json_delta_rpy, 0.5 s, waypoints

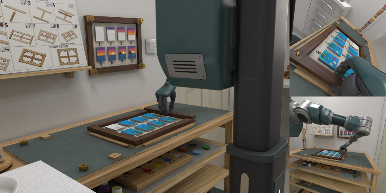R 436 -332 51, -1 1 -100, 0 100 1, 22, tips 15 28 124, 22 65 126, 6 65 125, -10 38 58, -22 42 51. Base. Camera -322 611 357, 68 -71 -19, -73 -69 -4

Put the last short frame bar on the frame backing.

{"arm": {"position": {"x": -0.5, "y": -0.2, "z": -8.3}, "rotation": {"roll": 0.0, "pitch": 0.0, "yaw": 0.2}, "grip": 0.08, "thumb": {"thumb_x": 4.2, "thumb_y": 34.9, "thumb_z": -14.9}, "index": {"index_x": -1.5, "index_y": -19.5, "index_z": -7.2}, "middle": {"middle_x": -0.6, "middle_y": -16.8, "middle_z": -7.3}, "ring": {"ring_x": -0.1, "ring_y": -0.1, "ring_z": 0.1}, "little": {"little_x": 0.4, "little_y": 0.0, "little_z": -0.1}}, "base": {"forward": 0.0, "left": 0.1, "turn_left": 0.0}}
